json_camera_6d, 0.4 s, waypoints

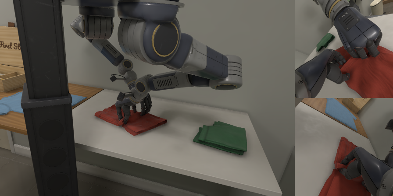R -114 104 913, -7 92 38, -72 -31 61, 2, tips 13 32 124, 21 48 125, 7 50 126, -13 46 121, -28 49 109. L -43 69 992, -1 95 32, -73 -23 65, 38, tips 15 -20 124, 21 -73 125, 4 -73 125, -12 -74 122, -28 -75 110. Base. Camera 462, 7 -93 -37
{"right": {"position": [-0.114, 0.104, 0.913], "rotation": [-0.686, 0.233, -0.689, -0.724, -0.315, 0.614], "gripper": 0.002, "thumb": [0.013, 0.032, 0.124], "index": [0.021, 0.048, 0.125], "middle": [0.007, 0.050, 0.126], "ring": [-0.013, 0.046, 0.121], "little": [-0.028, 0.049, 0.109]}, "left": {"position": [-0.043, 0.069, 0.992], "rotation": [-0.687, 0.226, -0.690, -0.726, -0.233, 0.647], "gripper": 0.038, "thumb": [0.015, -0.020, 0.124], "index": [0.021, -0.073, 0.125], "middle": [0.004, -0.073, 0.125], "ring": [-0.012, -0.074, 0.122], "little": [-0.028, -0.075, 0.110]}, "base": [0.000, 0.000, 0.000]}

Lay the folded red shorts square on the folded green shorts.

{"right": {"position": [-0.114, 0.108, 0.913], "rotation": [-0.687, 0.230, -0.689, -0.723, -0.310, 0.618], "gripper": 0.000, "thumb": [0.020, 0.070, 0.107], "index": [0.018, 0.027, 0.114], "middle": [0.005, 0.038, 0.119], "ring": [-0.012, 0.043, 0.120], "little": [-0.028, 0.050, 0.109]}, "left": {"position": [-0.045, 0.077, 0.995], "rotation": [-0.688, 0.227, -0.690, -0.726, -0.233, 0.647], "gripper": 0.037, "thumb": [0.015, -0.021, 0.124], "index": [0.021, -0.073, 0.125], "middle": [0.004, -0.074, 0.125], "ring": [-0.012, -0.073, 0.122], "little": [-0.027, -0.075, 0.109]}, "base": [0.000, 0.000, 0.000]}
